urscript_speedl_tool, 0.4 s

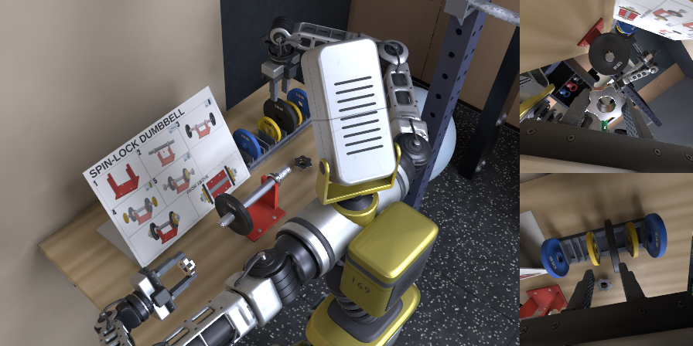R 59 1042 1245, 0 100 0, 67 1 74, 39. L -172 1104 694, 67 0 74, -41 -83 38, 51. Base. Camera 1228, 0 75 67, 100 0 0

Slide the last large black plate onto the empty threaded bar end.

speedl(in_tool([0.016, 0.041, 0.115, 0.00, -0.01, 0.00]), a=5) # right
rq_move(165) # right
speedl(in_tool([0.000, 0.000, 0.000, 0.00, 0.00, 0.00]), a=5) # left
rq_move(161) # left
set_base([0.000, 0.000, 0.000])
